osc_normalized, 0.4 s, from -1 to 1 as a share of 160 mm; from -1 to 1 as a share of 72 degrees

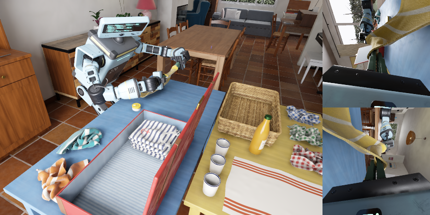R 572 -95 184, -2 98 -18, -24 17 96, 5. L 572 100 186, 0 -99 -17, 25 17 -95, 4. Base. Camera 1074 -1236 740, -35 77 -54, 90 43 4

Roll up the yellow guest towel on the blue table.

[-0.005, 0.002, 0.021, -0.003, 0.146, -0.031, 1.00, -0.001, 0.001, 0.026, 0.000, 0.146, 0.026, 1.00, 0.000, 0.000, 0.000]
